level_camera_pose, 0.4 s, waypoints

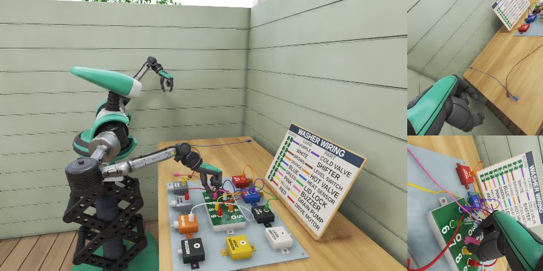R 42 510 805, 22 90 -37, 86 0 51, 2, tips 16 35 125, 16 58 126, 7 45 63, -10 42 56, -22 42 51. L -251 214 1638, 0 100 -1, -98 0 19, 16, tips 15 -25 124, 16 -68 125, 7 -43 74, -10 -40 65, -21 -39 60. Base. Camera 594, 0 32 95, 100 0 0
R511628451522590463586500551002t500500500i500500500m500500500r500500500l500500500 L437554660500600499402500519016t500500500i500500500m500500500r500500500l500500500 B500500500

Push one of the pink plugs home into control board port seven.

R512630451523590464587498550000t501519494i503482493l501499500 L437554660500600499402500519015t500499500
